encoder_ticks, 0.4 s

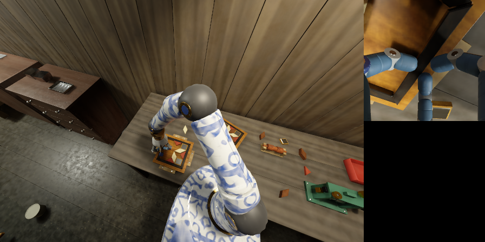R joints -50 46 17 107 -19 30 -13, 252 396 822, -5 0 -100, -2 100 0, 17, tips 0 -18 132, 14 8 132, -12 8 132. Torso joints 570. Base. Camera 7 175 1583, 52 19 -83, 34 -94 0
1484,2575,2236,3271,1831,2391,1896,17,0,-18,132,14,8,132,-12,8,132,570,0,0,2048

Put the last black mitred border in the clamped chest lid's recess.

1432,2571,2193,3285,1806,2355,1944,14,0,-15,130,15,7,131,-12,7,131,570,0,0,2048
